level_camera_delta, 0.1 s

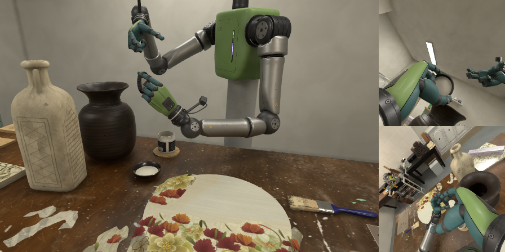R -142 17 919, 70 44 -56, -71 34 -62, 84, tips 15 -3 124, 24 96 126, 6 96 125, -10 40 66, -21 39 59. L -147 143 819, -74 -35 58, 22 69 70, 43, tips 15 -8 125, 15 -87 127, 6 -45 63, -10 -43 56, -22 -42 51. Camera 452, 0 35 94, 100 -1 0

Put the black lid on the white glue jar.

R500501500500500500501t500500500i500500500m500500500r500501500l500500500 L521460526494515529485t503471496i502529496m500500500r500501500l500500500
